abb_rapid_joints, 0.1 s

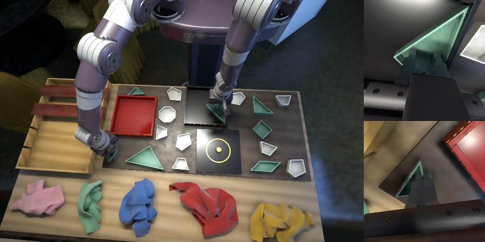R joints 27 82 8 50 0 39 -84, 520 -420 831, 0 1 -100, -83 55 0, 2. L joints -33 35 64 82 -44 0 -102, 293 35 838, 0 0 -100, 0 100 0, 31. Torso joints 837. Base. Camera 667 -79 1645, -34 -5 -94, -7 100 -3
T_ROB_R: MoveAbsJ [26.8,82.4,8.1,50.5,0.4,39.0,-83.6], vmax, fine, tool0;
T_ROB_R: g_MoveTo 1.7;
T_ROB_L: MoveAbsJ [-33.3,34.9,63.5,81.7,-44.4,-0.1,-102.4], vmax, fine, tool0;
T_ROB_L: g_MoveTo 30.8;
Set_torso [836.7];
Set_base [0.0,0.0,0.0];

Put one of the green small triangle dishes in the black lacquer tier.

T_ROB_R: MoveAbsJ [26.8,80.7,8.6,51.9,0.5,38.8,-83.6], vmax, fine, tool0;
T_ROB_R: g_MoveTo 0.2;
T_ROB_L: MoveAbsJ [-33.3,33.4,61.9,84.7,-44.5,-0.1,-102.3], vmax, fine, tool0;
Set_base [0.0,0.1,0.0];
